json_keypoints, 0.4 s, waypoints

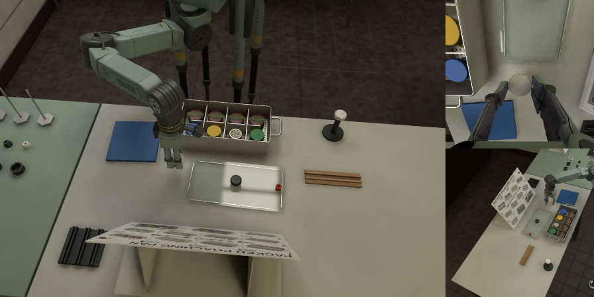R 693 170 81, 1 0 -100, 96 30 1, 45. Base. Camera 1162 516 933, -53 -22 -82, -39 92 0
{"arm": {"points": [692.4, 170.5, 201.5, 662.0, 160.8, 81.3, 724.1, 179.9, 81.6]}, "base": [0.0, 0.0, 0.000]}

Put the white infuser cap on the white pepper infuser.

{"arm": {"points": [609.9, 229.7, 266.4, 580.3, 220.2, 146.4, 640.3, 238.8, 146.5]}, "base": [-0.1, 0.1, 0.000]}
